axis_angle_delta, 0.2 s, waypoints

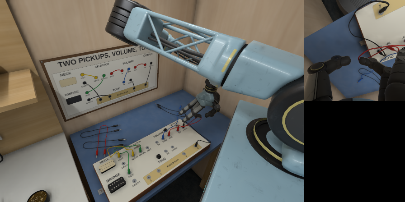R 308 -403 119, 0 0 -100, 75 66 1, 21, tips 0 -22 158, 30 122 159, 0 22 161, -30 124 157. Base. Camera 182 341 724, 44 -68 -59, -84 -55 2

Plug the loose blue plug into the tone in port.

position: 0.0 0.0 0.0; gripper: 2.0; thumb: 0.0 -0.1 0.0; index: 0.0 0.2 -0.2; middle: 0.0 -0.2 0.0; ring: 0.0 0.1 -0.1
base: 0.0 0.0 0.0
